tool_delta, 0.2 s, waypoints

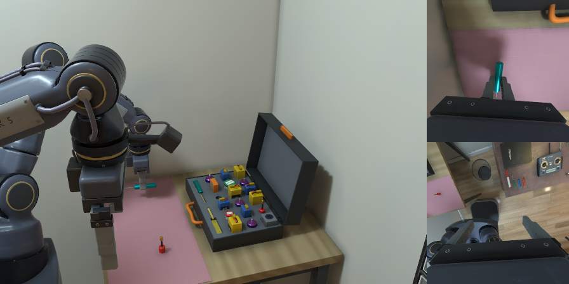R -139 413 505, 0 100 0, 12 0 -99, 110. L -222 814 1225, 0 100 0, 18 0 -98, 14. Base. Camera 1669, 0 47 88, 100 0 0

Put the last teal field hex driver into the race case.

R501500500500500500500 L533538481500500528494
